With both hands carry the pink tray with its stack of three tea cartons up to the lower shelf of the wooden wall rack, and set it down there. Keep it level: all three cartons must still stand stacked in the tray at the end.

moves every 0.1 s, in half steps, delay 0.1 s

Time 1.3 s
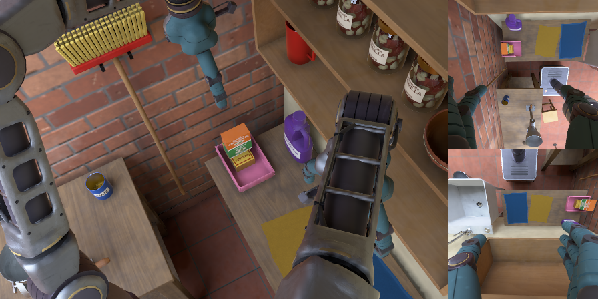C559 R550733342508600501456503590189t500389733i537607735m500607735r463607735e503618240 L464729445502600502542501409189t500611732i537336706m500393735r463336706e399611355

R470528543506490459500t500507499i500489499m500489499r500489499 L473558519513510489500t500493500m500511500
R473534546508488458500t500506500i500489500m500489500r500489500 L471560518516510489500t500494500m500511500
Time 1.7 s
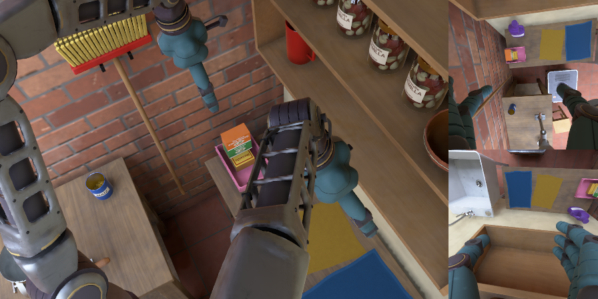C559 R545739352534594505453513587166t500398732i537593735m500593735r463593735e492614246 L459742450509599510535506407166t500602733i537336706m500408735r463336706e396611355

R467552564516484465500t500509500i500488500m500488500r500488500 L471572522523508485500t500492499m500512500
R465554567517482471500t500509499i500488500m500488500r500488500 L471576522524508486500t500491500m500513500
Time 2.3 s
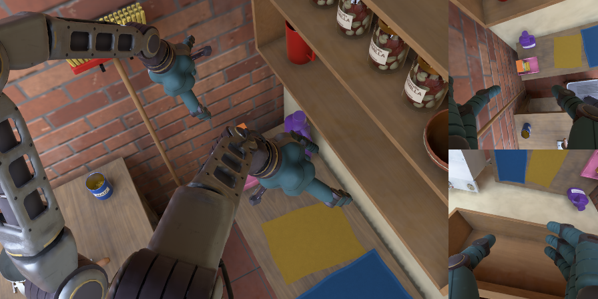C559 R538756374557579522446516583127t500414732i537569734m500569734r463569734e477617266 L452765459522593530528524407129t500587732i537336706m500430734r463336706e392612356

R465558575517490491500t500512500i500488500m500488500r500488500 L477568512525504494500t500489500m500505500
R465560575517492494500t500512500i500488500m500488500r500488500 L476566509524504495500t500489500m500505500
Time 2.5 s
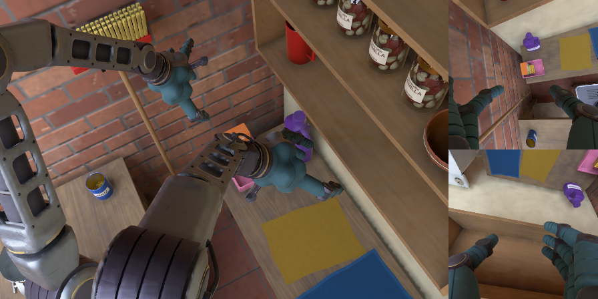C559 R535763382559575528444513582112t500421732i537562734m500562734r463562734e472620274 L450772461526589538526531409116t500582732i537336706m500437734r463336706e392613358

R467558576516494496500t500511500i500488500m500488500r500488500 L478562510524504495500t500489500m500504500
R465560579517494499500t500512500i500488500m500488500r500488500 L477562507525504496500t500490500
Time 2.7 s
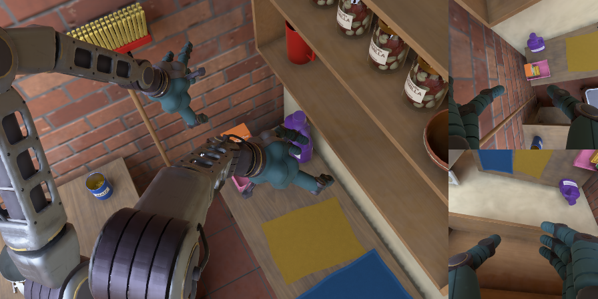C559 R532769390560573533443510582098t500428732i537554734m500554734r463554734e469625281 L447779463527585544525538411108t500575732i537336706m500439734r463336706e392615362

R467558580517494499500t500512500i500488500m500488500r500488500 L481560505525502496500t500489500
R467560580518496501500t500512500i500488500m500488500r500488500 L483560501524502498500t500499500i500500501m500504500r500500501e516548563
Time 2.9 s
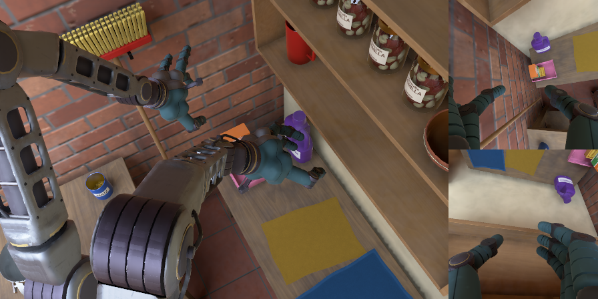C559 R529775399560571537443506582084t500435732i537547735m500547735r463547735e466630289 L445786464529581551525545414100t500569732i537336706m500441734r463336706e391619367

R468558581517498503500t500512500i500495500m500495500r500495500 L478558501523502500500t500491499i500506505m500518497r500506505e524552565
R468558581517498503500t500512500i500496500m500496500r500496500 L481554500523502500500t500496500i500500501m500500501r500500501
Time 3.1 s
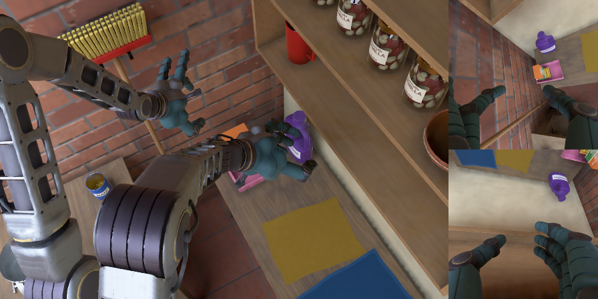C559 R526782407560569540443502582069t500442732i537540735m500540735r463540735e463637296 L444792465530576558524553418094t500566732i537336706m500444734r463336706e392623372

R467556583517500503500t500512500 L479550499523500500500t500495500m500495501
R466558582516502505500t500512500i500498500m500498500r500498500 L476550497524500503500m500491501
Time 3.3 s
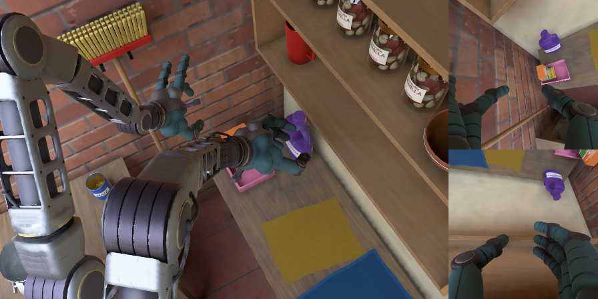C559 R523788416560568543443498582061t500449732i537538734m500538734r463538734e462644302 L442797466530571564524559423086t500562732i537338708m500448734r463338708e394628378

R465556584515502506500t500502500i500498500m500498500r500498500 L474550496524500503500
R466558582515502506500t500509498i500494499m500494499r500494499 L473548498524498503500
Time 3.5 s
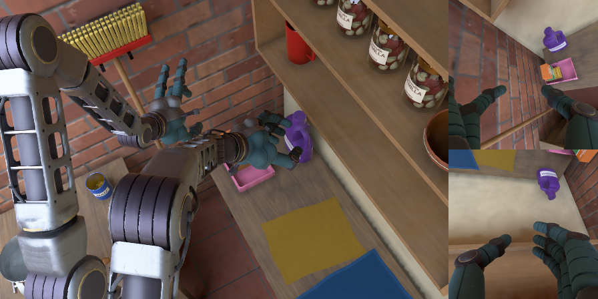C559 R520794425559567545445493583053t500456732i537537734m500537734r463537734e460652308 L439802466530565569523566428090t500561732i537336707m500443735r463336707e397634385

R467558583517504507500t500504500i500500501m500500501r500500501 L473548498524496503500
R465558584515506509500t500508498i500498499m500498499r500498499 L473546498526496504500
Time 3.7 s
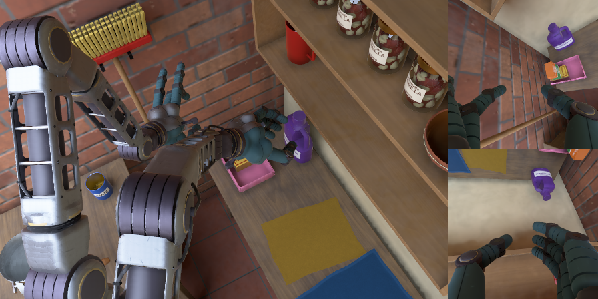C559 R517800434559566546447489584048t500459731i537534734m500534734r463534734e459660313 L437807467529560575523572434090t500561732i537336707m500442735r463336707e399642392

R462558584515506509500t500501500i500503500m500503500r500503500 L469548501527494502500
R459560585516506512500t500500501i500502500m500502500r500502500 L466550503527492502500
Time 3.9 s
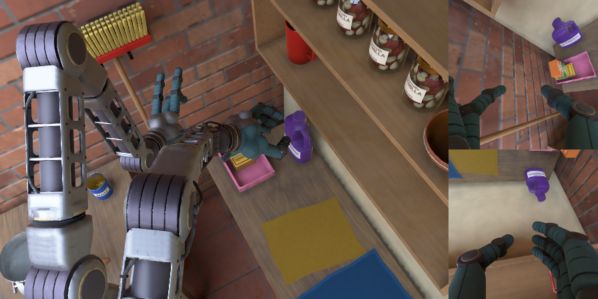C559 R514806442559566547450484585044t500462731i537534734m500534734r463534734e459670318 L434811467528553580522578441090t500561732i537336707m500442735r463336707e401651398

R456560583516506512500 L461554507528490500500
R454558582517508515500t500499501 L459554511528488500500
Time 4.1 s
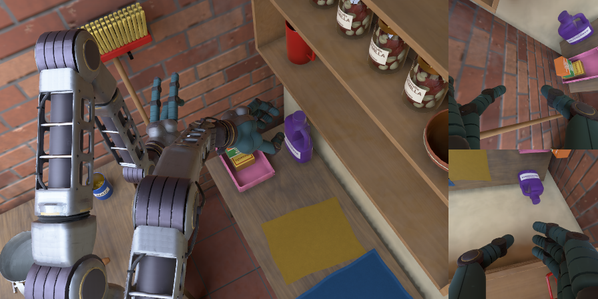C559 R510813451558567547454478586047t500461731i537536734m500536734r463536734e458681322 L430817468525546585523583449091t500561732i537336707m500442735r463336707e403663405

R448556576516506516500 L452558518527484497500
R446552572515504518500 L450558526526482495500
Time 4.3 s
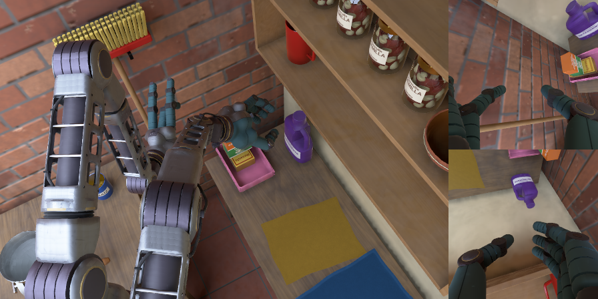C559 R505819460556567548459473587048t500461732i537536734m500536734r463536734e457692325 L426822470522537590525587458091t500561732i537336707m500442735r463336707e404676410

R452540558512502514500 L453550525522484494500
R463528539510500511500 L461536523516486496500
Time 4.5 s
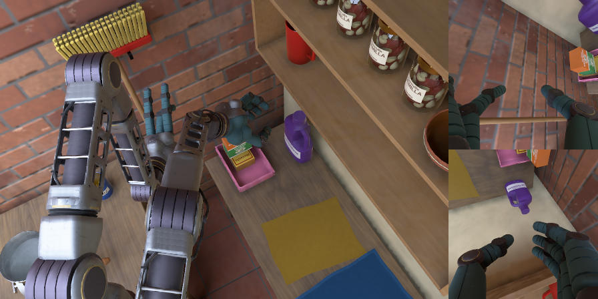C559 R499825467553569549463467587048t500461732i537536734m500536734r463536734e456704327 L421828473517529594530590467090t500561732i537336707m500442735r463336707e404691414

R477512519 L476516514
L492504502503496499500
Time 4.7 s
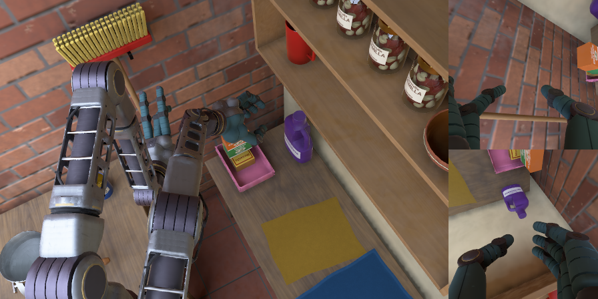C559 R496828471552570550465465587048t500461732i537537734m500536734r463536734e454713328 L417831476513524596532591473090t500561732i537336707m500442735r463336707e403701416

L500496496
R501492494503498502500
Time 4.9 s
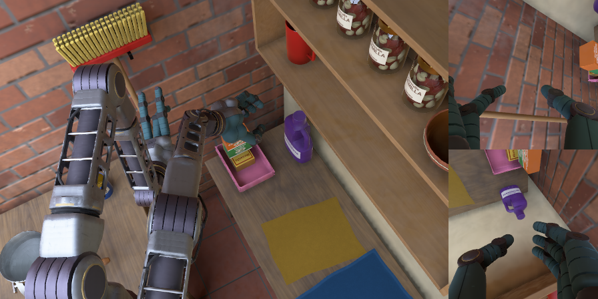C559 R495828472551569551464464586048t500461732i537536734m500536734r463536734e454714328 L417832476513523596532591474090t500561732i537336707m500442735r463336707e403703417

hold
hold
